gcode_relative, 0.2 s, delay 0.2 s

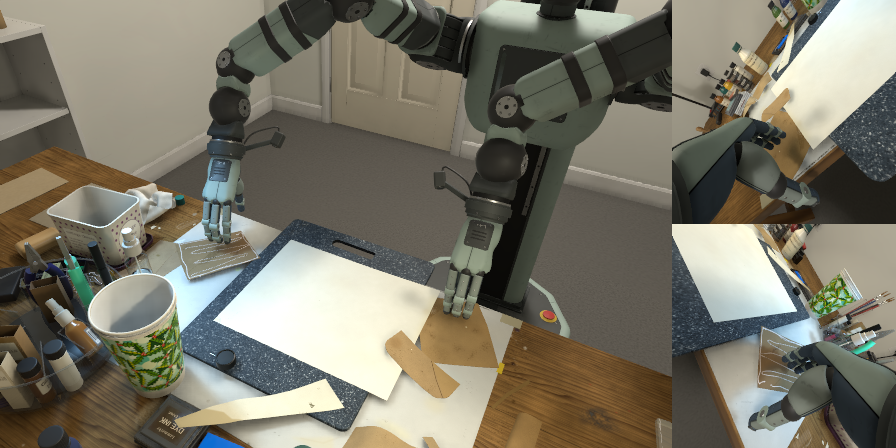R 555 -397 791, -6 -2 -100, 94 33 -6, 77, tips 13 -5 104, 18 84 105, 3 84 105, -11 85 102. L 515 12 791, -4 0 -100, -100 -9 4, 76, tips 13 5 104, 18 -84 105, 3 -84 105, -10 -85 102. Camera 1060 101 1307, -69 -39 -60, -49 87 1

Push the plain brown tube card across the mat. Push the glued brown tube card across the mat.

T1 G91 G1 X0.4 Y0.3 Z0.0
